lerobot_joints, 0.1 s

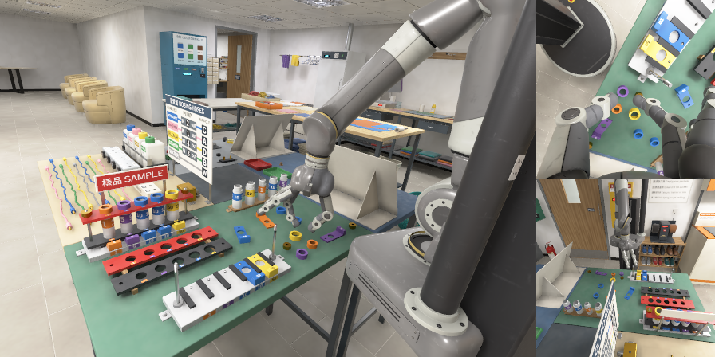R joints -20 -2 13 142 -9 43 -29, 328 183 946, 3 4 -100, 65 75 5, 24, tips 0 -25 176, 30 123 158, 0 23 178, -30 123 158. Torso joints 725. Base. Camera -275 549 1347, 86 -35 -37, -35 -94 8
{"j1.pos": -20.2, "j2.pos": -1.6, "j3.pos": 13.2, "j4.pos": 141.7, "j5.pos": -9.0, "j6.pos": 43.1, "j7.pos": -28.6, "grip.pos": 16, "thumb_x.pos": 0.0, "thumb_y.pos": -25.0, "thumb_z.pos": 175.7, "index_x.pos": 30.3, "index_y.pos": 123.4, "index_z.pos": 157.8, "middle_x.pos": 0.0, "middle_y.pos": 22.5, "middle_z.pos": 178.3, "ring_x.pos": -30.3, "ring_y.pos": 123.5, "ring_z.pos": 157.8, "t1.pos": 724.6, "forward.pos": 0.0, "left.pos": 0.0, "turn_left.pos": 0.0}

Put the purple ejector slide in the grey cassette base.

{"j1.pos": -15.4, "j2.pos": 0.1, "j3.pos": 7.8, "j4.pos": 141.1, "j5.pos": -9.0, "j6.pos": 43.0, "j7.pos": -50.7, "grip.pos": 16, "thumb_x.pos": 0.0, "thumb_y.pos": -25.2, "thumb_z.pos": 175.7, "index_x.pos": 30.3, "index_y.pos": 124.2, "index_z.pos": 157.1, "middle_x.pos": 0.0, "middle_y.pos": 22.4, "middle_z.pos": 178.3, "ring_x.pos": -30.3, "ring_y.pos": 124.2, "ring_z.pos": 157.1, "t1.pos": 724.7, "forward.pos": -0.1, "left.pos": 0.0, "turn_left.pos": 0.0}
